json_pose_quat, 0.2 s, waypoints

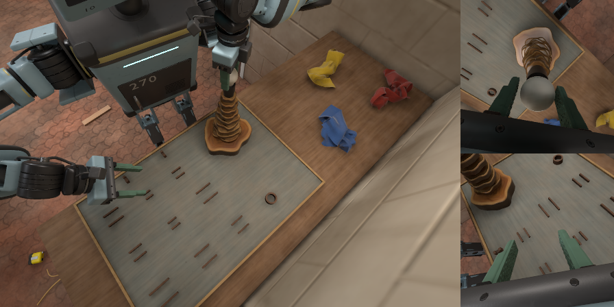R 423 -194 202, 17 68 -71, 97 -25 -1, 62. L 338 148 346, 0 1 -100, -59 81 1, 53. Base. Camera 695 -85 794, -33 24 -91, 51 86 4
{"right": {"position": [0.423, -0.194, 0.202], "rotation": [0.236, -0.730, -0.567, -0.299], "gripper": 0.062}, "left": {"position": [0.338, 0.148, 0.346], "rotation": [0.001, 0.309, -0.951, -0.003], "gripper": 0.053}, "base": [0.000, 0.000, 0.000]}

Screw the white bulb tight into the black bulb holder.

{"right": {"position": [0.423, -0.194, 0.204], "rotation": [0.236, -0.728, -0.569, -0.302]}, "left": {"position": [0.337, 0.148, 0.348], "rotation": [-0.002, 0.530, -0.848, 0.000]}}
